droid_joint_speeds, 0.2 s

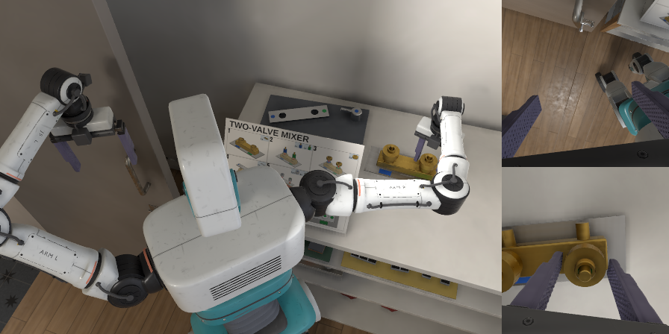R joints 99 119 -101 81 -94 86 -155, 146 -718 67, 0 0 -100, -88 -47 0, 64. L joints 157 38 -113 96 -38 106 -144, 330 190 444, 0 0 -100, -34 -94 0, 128. Torso joints 396. Base. Camera -458 91 1337, 55 -19 -81, -43 -90 -8

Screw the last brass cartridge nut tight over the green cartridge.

[-0.08, 0.00, 0.02, 0.00, 0.05, -0.04, -0.70, 0.82, 0.00, 0.00, 0.00, 0.00, 0.00, 0.00, 0.00, 0.00, 0.000, 0.000, 0.000, 0.00]
